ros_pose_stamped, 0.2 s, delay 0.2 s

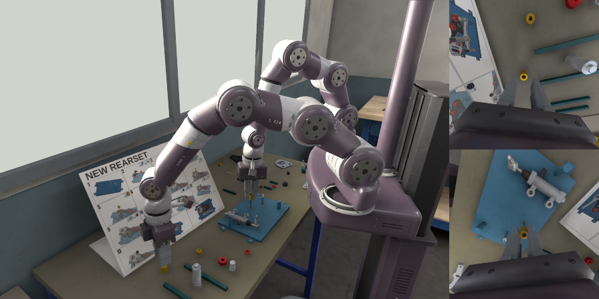R 335 -17 68, 1 -1 -100, 94 35 0, 17. L 514 328 54, 0 0 -100, -71 70 0, 30. Base. Camera 204 871 623, 23 -89 -39, -97 -25 0
right_pose: {position: {x: 0.3353, y: -0.0168, z: 0.0676}, orientation: {x: 0.571, y: 0.821, z: -0.003, w: 0.005}}
right_gripper: {position: 0.0166}
left_pose: {position: {x: 0.5145, y: 0.3280, z: 0.0545}, orientation: {x: -0.385, y: 0.923, z: -0.001, w: 0.001}}
left_gripper: {position: 0.0297}
base: {forward: 0.0000, left: 0.0000, turn_left: 0.000}

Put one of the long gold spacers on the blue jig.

right_pose: {position: {x: 0.3355, y: -0.0169, z: 0.0419}, orientation: {x: 0.571, y: 0.821, z: 0.001, w: 0.003}}
right_gripper: {position: 0.0004}
left_pose: {position: {x: 0.5144, y: 0.3278, z: 0.0546}, orientation: {x: -0.385, y: 0.923, z: -0.001, w: 0.001}}
base: {forward: 0.0002, left: 0.0001, turn_left: 0.000}
